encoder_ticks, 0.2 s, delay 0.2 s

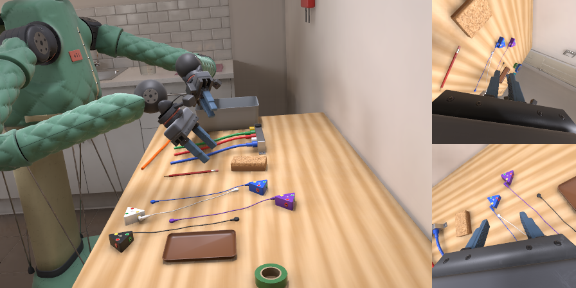R joints 8 64 -3 113 -126 66 34, 748 -567 142, 65 4 -75, -11 -98 -15, 67. L joints 69 8 -79 100 39 -55 134, 730 -359 199, 45 -69 -58, 39 -43 81, 19. Torso joints 695. Camera 961 -1620 524, -17 93 -32, 99 15 -8
2144,2775,2010,3335,612,2797,2433,67,2838,2138,1150,3187,2493,1427,3577,19,695

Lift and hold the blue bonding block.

2339,2691,1845,3247,556,2938,2431,67,2847,2120,1139,3175,2483,1409,3574,19,695
